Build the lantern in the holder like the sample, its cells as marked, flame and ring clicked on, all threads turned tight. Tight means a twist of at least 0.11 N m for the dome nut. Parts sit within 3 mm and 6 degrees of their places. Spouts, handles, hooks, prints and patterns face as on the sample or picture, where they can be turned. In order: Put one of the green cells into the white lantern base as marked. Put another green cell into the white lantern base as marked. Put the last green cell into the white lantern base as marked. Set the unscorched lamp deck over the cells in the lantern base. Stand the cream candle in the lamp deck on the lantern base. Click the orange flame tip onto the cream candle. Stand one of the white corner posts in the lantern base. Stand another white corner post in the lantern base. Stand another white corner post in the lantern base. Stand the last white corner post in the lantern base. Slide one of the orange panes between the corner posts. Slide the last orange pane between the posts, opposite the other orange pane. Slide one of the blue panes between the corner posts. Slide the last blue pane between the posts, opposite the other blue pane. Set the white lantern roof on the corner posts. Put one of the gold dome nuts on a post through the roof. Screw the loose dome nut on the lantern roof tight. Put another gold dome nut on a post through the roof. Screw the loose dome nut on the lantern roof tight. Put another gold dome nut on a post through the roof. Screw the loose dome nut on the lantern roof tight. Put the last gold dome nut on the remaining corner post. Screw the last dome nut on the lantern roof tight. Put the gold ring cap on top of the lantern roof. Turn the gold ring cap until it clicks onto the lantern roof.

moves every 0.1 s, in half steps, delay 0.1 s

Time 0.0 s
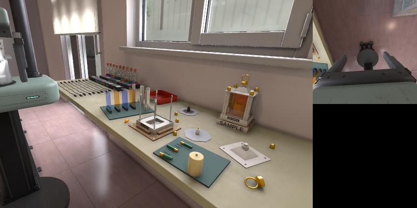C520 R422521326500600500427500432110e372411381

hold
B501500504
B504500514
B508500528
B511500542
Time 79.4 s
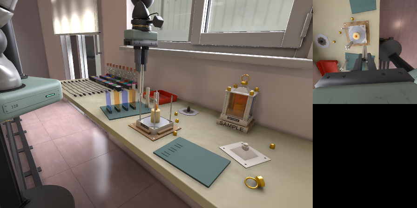C520 R488523401500600500427500432015e410419406

R500506500
R500502500
hold
hold
R500510500
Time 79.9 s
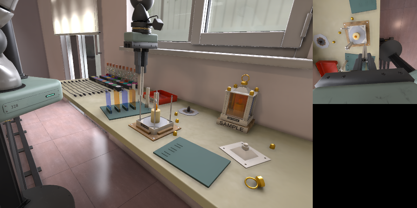C520 R488524401500600500427500432015e410419406

R500524500
R500544500
R500560500
R500568500
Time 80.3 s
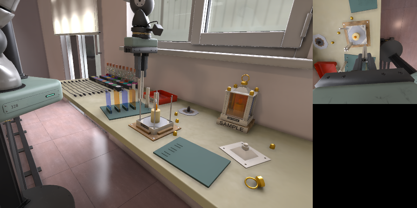C520 R488531401500600500427500432015e415422407

R500570500
R500564500
R500554500
R500540500
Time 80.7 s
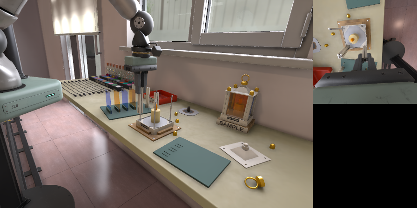C520 R488544401500600500427500432015e420426408

R500526500
R500514500
R500508500
hold
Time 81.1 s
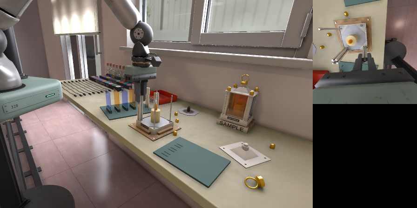C520 R488551401500600500427500432015e424429409

hold
R500500500500500500512
hold
hold
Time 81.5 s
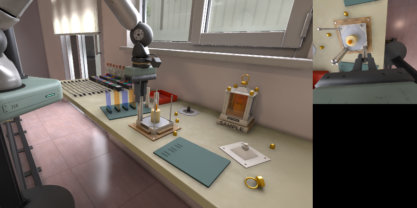C520 R488551401500600500427500432026e424429409

hold
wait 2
R500484500
R500466500
R500440502e468476505
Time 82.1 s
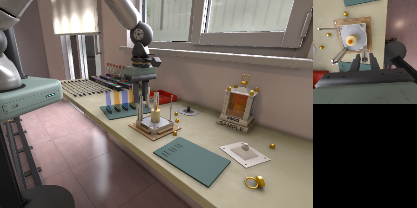C520 R488550401500600500427500432027e423428408

R501424506500498500500
R501432520500492500500
R504454538498486500504
R508482564498480500500
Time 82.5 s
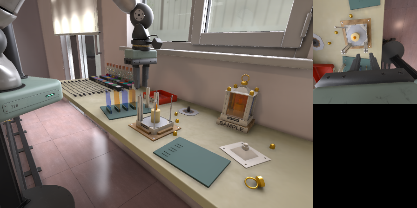C520 R488535404500600500430500429027e415422409

R508506582500474500500
R507520590500470500500
R508524596500468500500
R508526596500468500500
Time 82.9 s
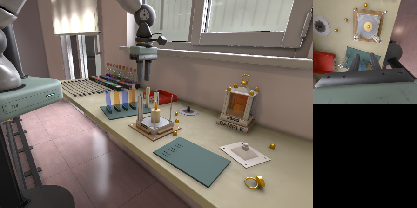C520 R489535419500600500443500418031e416424414

R510526594500468500500
R508524596500468500500
R508526594502470500500
R507532576502476500500
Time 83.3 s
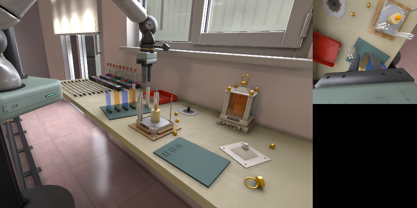C520 R491541441500600499465499406031e420430422

R506534552500482500500
R502522528
hold
hold
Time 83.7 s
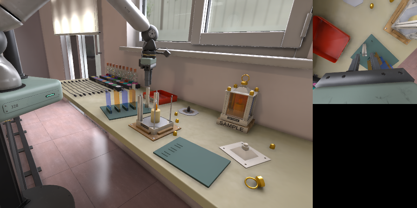C520 R492547453500600500478499402031e423436428

hold
R500514500500498500500
R500528500
R500536498
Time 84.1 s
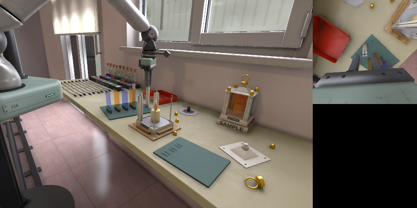C520 R492549453500600500479500402031e424437428

R500534498
R500524500
R500516502
hold
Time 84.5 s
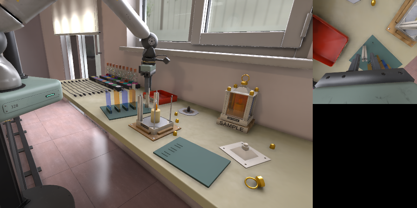C520 R492555453500600500479500402031e426440429

hold
R500500500502500500470
hold
hold
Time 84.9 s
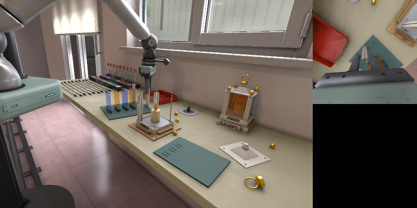C520 R492556453500600500479500402015e427440429

hold
hold
hold
R500482500
R500462500
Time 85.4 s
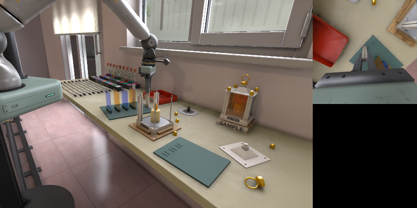C520 R492556453500600500479500402014e427440429

R502434498
R503416493498502500500
R511416476498508500500
R520430457500514500500
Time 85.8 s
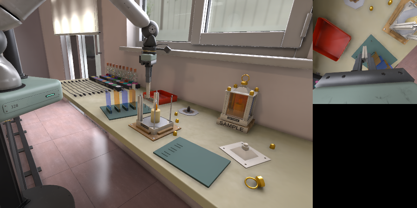C520 R493540452500600500478500402014e422434426

R531444435500520502500e494484475
R537454422500526500500
R540462413500528500500
R541464411500528500500
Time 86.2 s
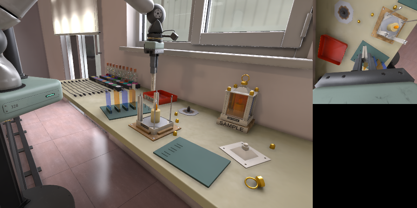C520 R501527435500600500459500409014e421430419

R541464411500530500500
R542464413500530500500
R541462411500530500500
R542464413500528500500
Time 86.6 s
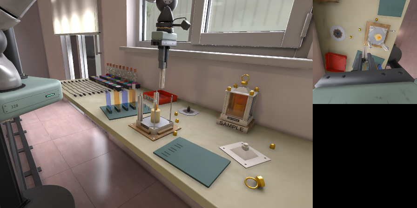C520 R510519415500600501439500420014e425430411

R538472417500526500500
R532486429500522500500
R520512459500514500500
R508532485498506500500
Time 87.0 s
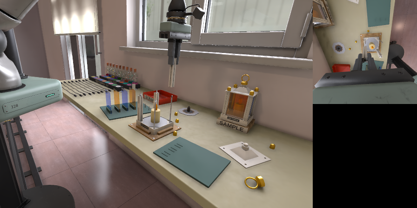C520 R517515401500600501428500431014e429433407

R502526498
R500510500
hold
hold
R500506500
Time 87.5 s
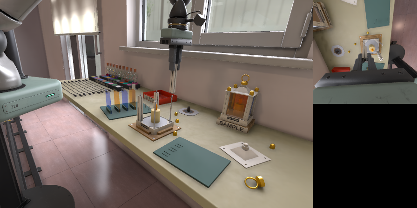C520 R517520400500600500427500432014e431435407

R500514500
R500518500
R500516500
R500512500
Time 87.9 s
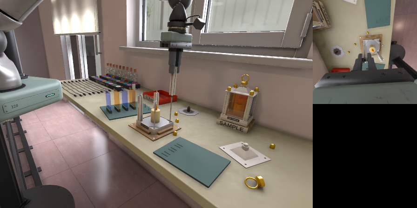C520 R517523400500600500427500432014e432436407

R500508500
hold
hold
hold
R500510500
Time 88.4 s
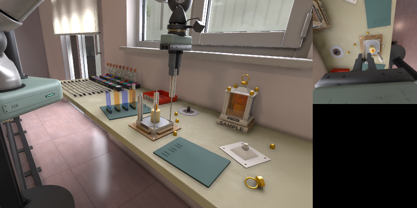C520 R517524400500600500427500432014e432436407

R500524500
R500544500
R500558500
R500568500
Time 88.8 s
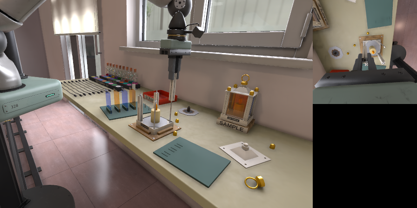C520 R517530400499600500427499432014e434438407

R500570500
R500564500
R500554500
R500540500
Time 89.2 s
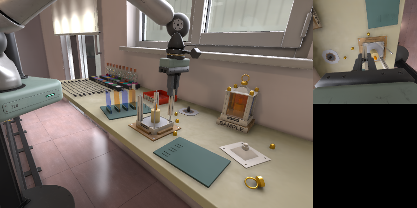C520 R517544400499600500427499432014e438443408

R500526500
R500514500
R500508500
hold
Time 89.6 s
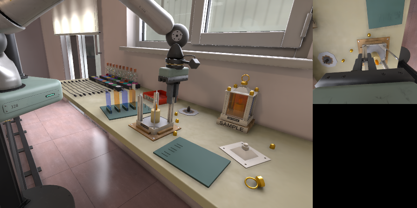C520 R517551400500600500427500432014e440446408

hold
R500502502500502500512
hold
R500500500
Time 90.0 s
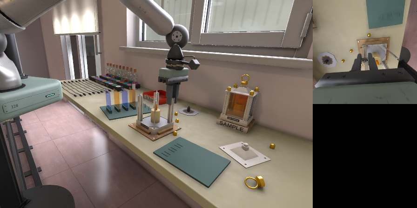C520 R517551400500600500427500432027e440446408

hold
hold
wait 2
R500482500e493492505
R500462500e487484506
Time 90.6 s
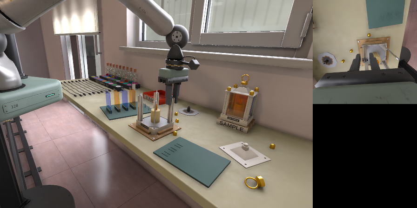C520 R517551400499600500426500432026e440446408

R498436502
R495420507500500500504
R483430525500504500500
R472454545500508500500
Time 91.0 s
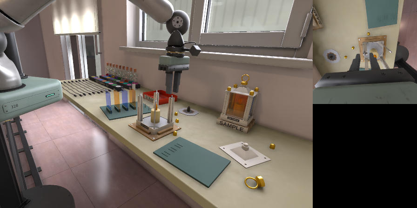C520 R517538401500600500426500432030e436440408

R459484563500514500500
R449504578500516500500
R444514587500516500500
R445516589500518500500
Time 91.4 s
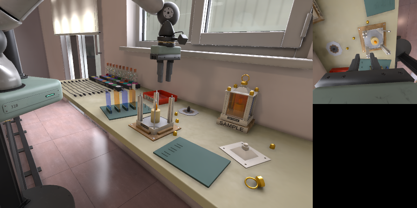C520 R507534416500600500420500441030e425433417

R445516589500518500500
R444518587500518500500
R444518587500518500500
R444516587500518500500
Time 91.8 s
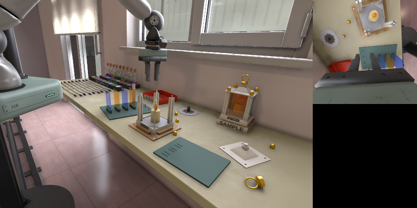C520 R494538436501600500412500452030e417430427

R445516589500516502500
R442516588500516502500
R442518588500518500500
R446518585500518500500
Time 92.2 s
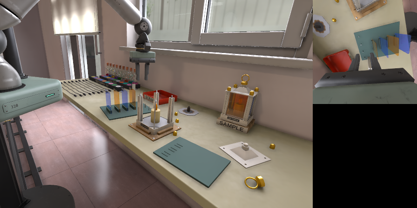C520 R483541453500600500407500463030e412430433

R456524571502514500500e474512542
R469528551502510500500e483516535
R484520527e494510517
hold
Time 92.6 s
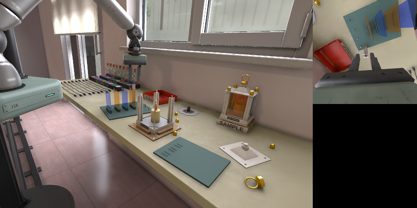C520 R473547469500600500404500474030e406433443

R500500500
hold
R500502500
R498514500
R498528500
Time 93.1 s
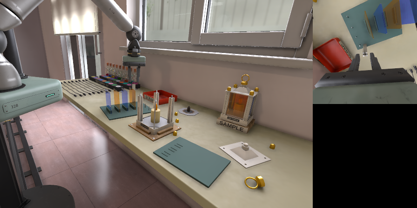C520 R473547469500600500404500474030e406434443

R500534500
R500534500
R500526500
R500516500
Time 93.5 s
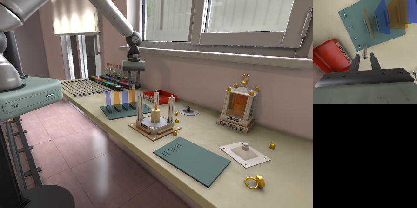C520 R472555470500600500404500474030e409437445

hold
hold
R500500498500500500470
hold
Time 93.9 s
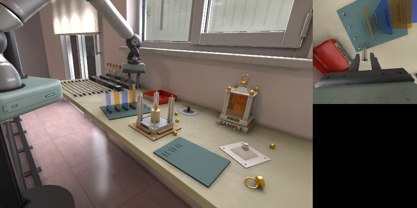C520 R472556470500600500404500474026e409437445

hold
hold
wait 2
R500484500
R500462500
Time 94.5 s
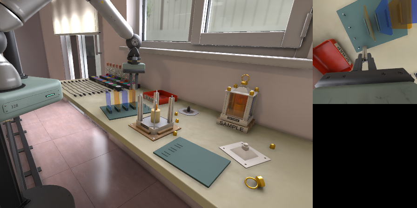C520 R472556469500600500404500474014e409437445

R500432500
R502412498
R506410487498498500500
R510424470498494500500
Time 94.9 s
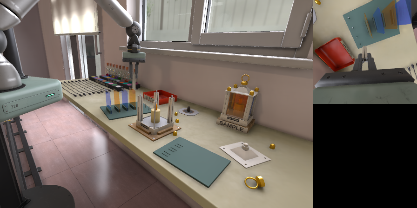C520 R473537468500600500404500473014e403429439

R520446444500490500500
R527466421500488502500
R533478410500486502500
R534482406500484500500
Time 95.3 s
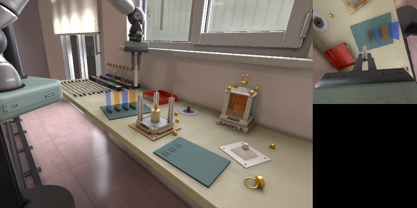C520 R478529455500600500406500466014e403425432

R534484402500484500500
R534484402500484500500
R534484402500484500500
R534482402498484500500
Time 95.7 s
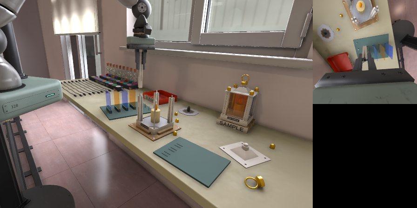C520 R486525431500600501412500453014e408422420

R534482404498484500500
R534484404500484500500
R534484402500484500500e522504468
R534484404500484500500
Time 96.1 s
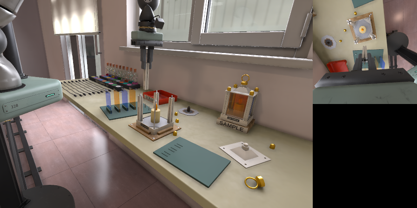C520 R494521409499600500418500442014e413422412

R534484404500484498500
R532486404500486500500
R527498423500488500500
R520510446500490500500
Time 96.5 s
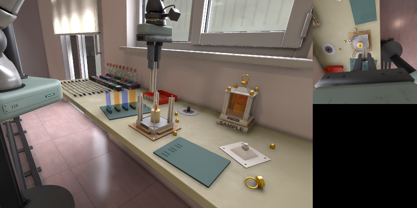C520 R501519390499600501425500434014e419424404

R510510470
hold
R500500502
hold
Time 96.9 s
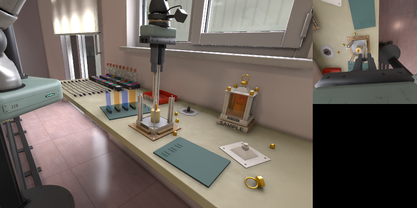C520 R502520386500600500427500432014e421425403

hold
R500506500
R500514500
R500516500
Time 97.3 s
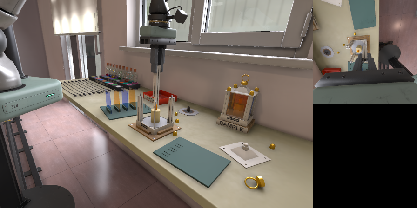C520 R502521386499600500427500432014e422426403

R500514502
R500512500
R500508500
R500504500
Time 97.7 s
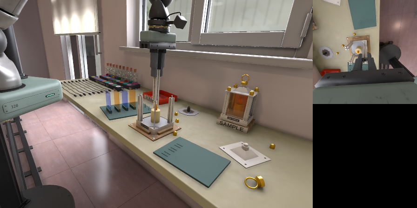C520 R502524386499600500427500432014e422426403

hold
hold
hold
R500510500
R500522500
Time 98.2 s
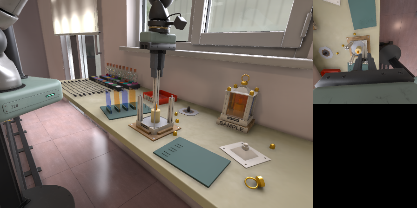C520 R502524386500600500427500432014e423427403

R500542500
R500560500
R500570500
R500568500
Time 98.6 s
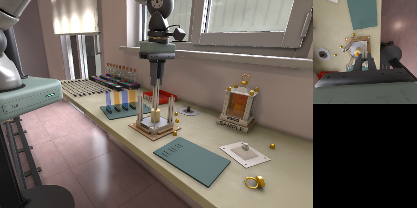C520 R502533386499600500427500432014e426429403

R500564500
R500556500
R500540500
R500526500
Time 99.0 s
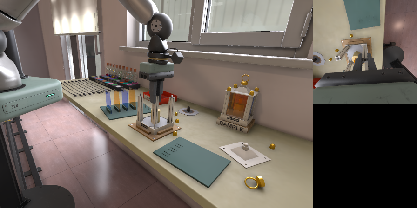C520 R502547386499600500427500432014e432435404

R500514500
R500508500
hold
hold
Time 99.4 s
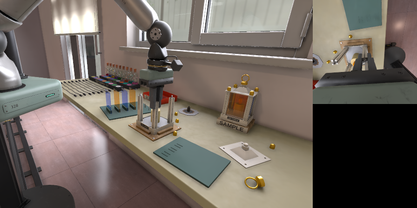C520 R502551386500600500427500432014e433437403

R500500500500500500512
hold
hold
hold
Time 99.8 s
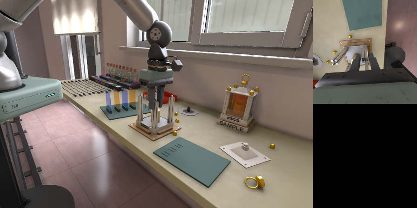C520 R502551386500600500427500432026e433437403

hold
hold
R500482500
R500462500
R498434502e471472508
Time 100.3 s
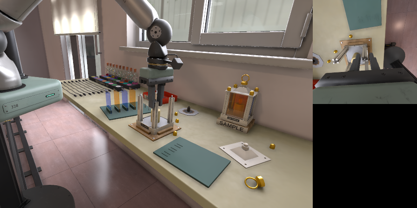C520 R502548386499600500427500432026e433436403

R495418507500500500491
R485428524500502500500
R472454545500506500500
R460484569498508500500
